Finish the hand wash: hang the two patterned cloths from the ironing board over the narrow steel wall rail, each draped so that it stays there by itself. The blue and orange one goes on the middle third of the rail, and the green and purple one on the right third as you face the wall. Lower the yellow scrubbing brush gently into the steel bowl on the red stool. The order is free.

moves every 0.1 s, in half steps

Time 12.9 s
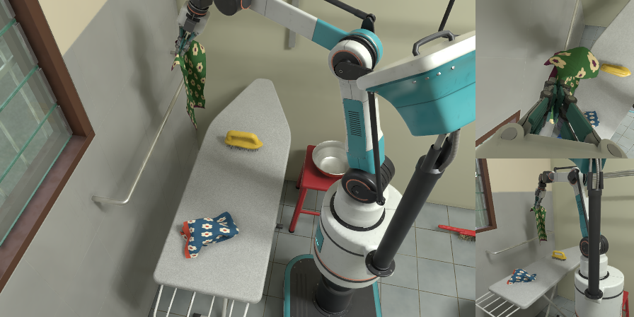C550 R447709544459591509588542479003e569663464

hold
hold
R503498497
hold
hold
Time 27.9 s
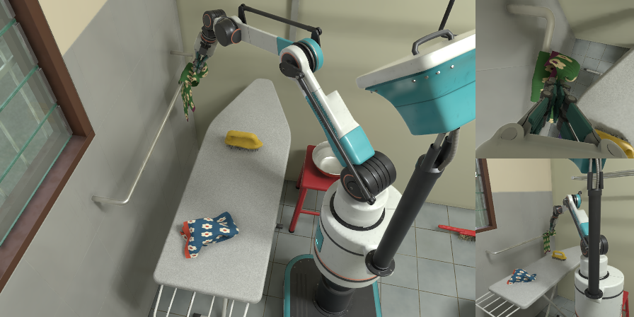C550 R449780612464593508591536479003e543701511

R473436503502500510500
R473442503502500510500
R478454504502500510500
R486470501
R503498497501500501500
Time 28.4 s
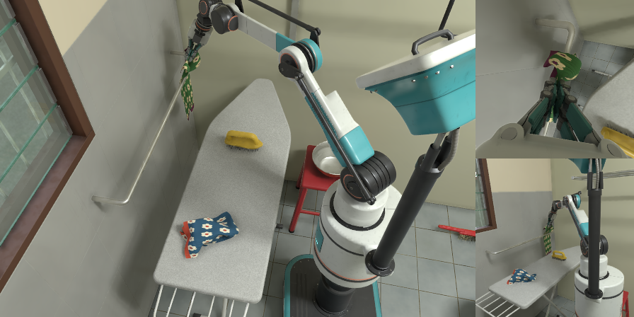C550 R442767614458590509588543480003e543701511

R518524495500500497500
R528542493500500494500
R534554492500500492500
R531560490498500490500
R526560491498500490500
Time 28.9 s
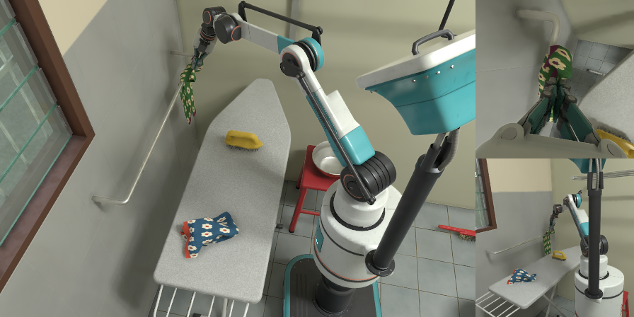C550 R448780612463593508590538480003e544700511

R519560493
R514560494498502496500
R508560497
R503558497500500497500
R501546499
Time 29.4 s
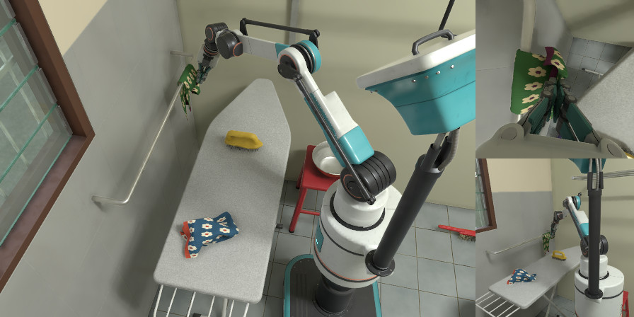C550 R451798611466594508591534479003e542704513

R500530497
R503514497
R503502497
hold
hold
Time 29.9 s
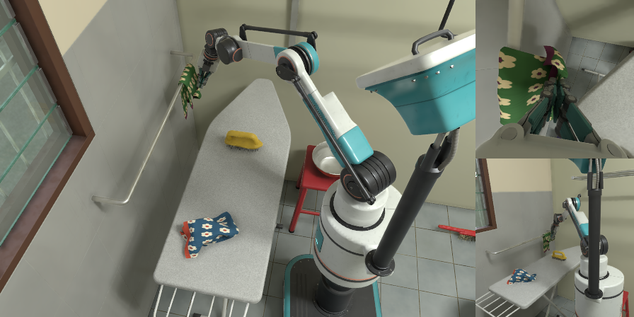C550 R451803611467594508592534479003e541706514

hold
hold
hold
hold
hold
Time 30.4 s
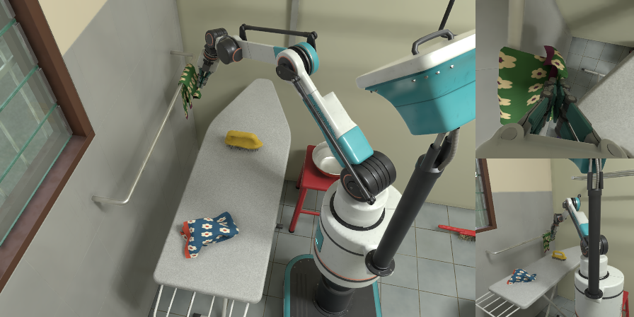C550 R451803611467594508592534479003e541706514

hold
hold
hold
hold
hold
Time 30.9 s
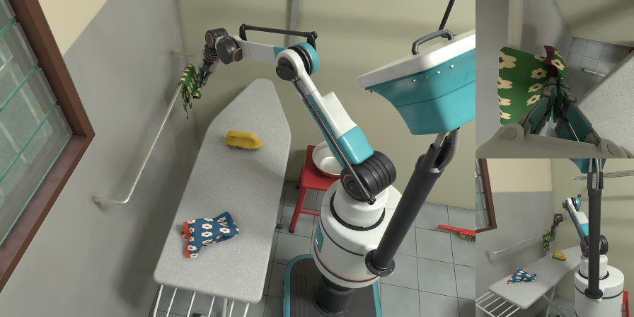C550 R451803611467594508592534479003e541706514

hold
hold
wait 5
R505496497500500500524
R510496495500500500540
R512496495500500500540
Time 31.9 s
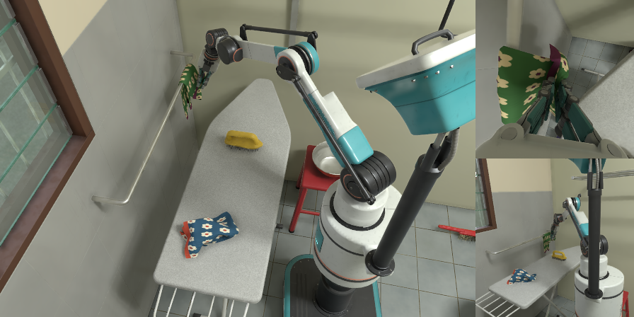C550 R452803611467594508592534479019e541706514

R514496496500500500537
R514496496
R512494495
R515486495
R521474497
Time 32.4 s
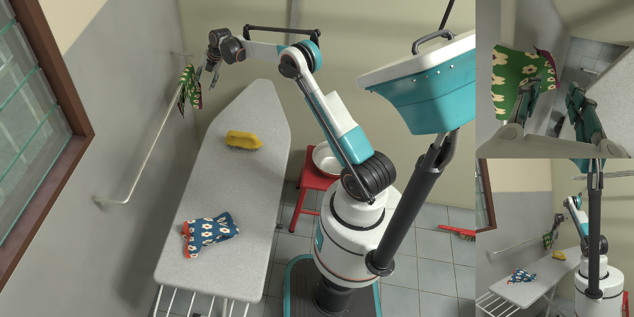C550 R455802611467594508592534479056e543703513

R531462498
R540454498
R542450498
R538452496
R530464497
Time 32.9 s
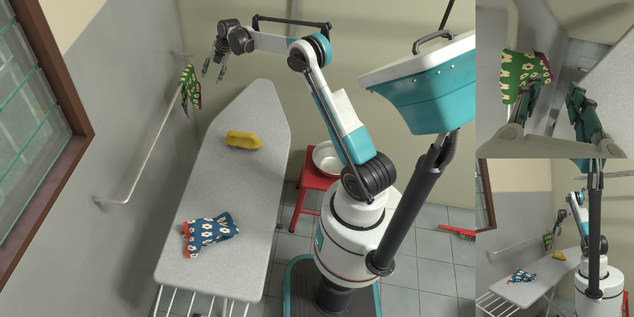C550 R465791610467594508592534479056e550695510

R521474497
hold
hold
R503496497
R503496497
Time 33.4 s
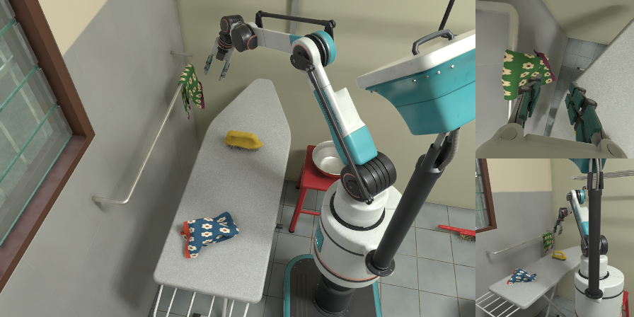C550 R467788610467594508592534479056e551693509

hold
hold
hold
hold
hold
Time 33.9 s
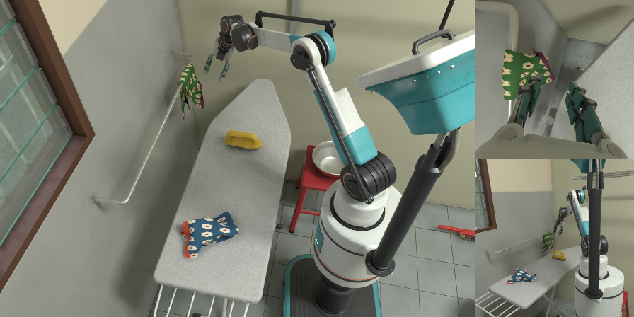C550 R467788610467594508592534479056e551693509

hold
hold
hold
hold
hold
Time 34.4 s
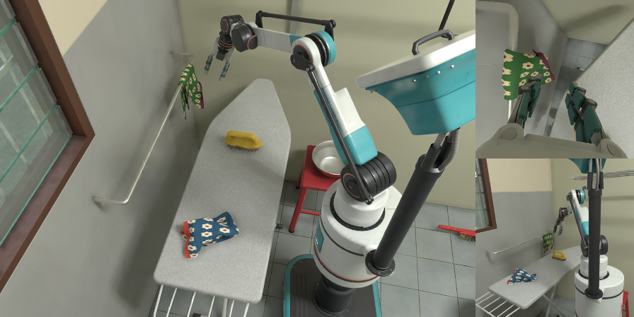C550 R467788610467594508592534479056e551693509

hold
hold
hold
hold
R500496482
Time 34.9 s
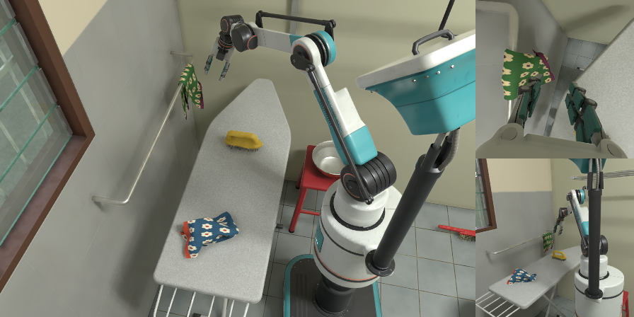C550 R467788610467594508592534479056e551693509

R498498460501500499500
R495500434500500497500
R495500415498500496503
R493502403500500494500
R491502396500500494500
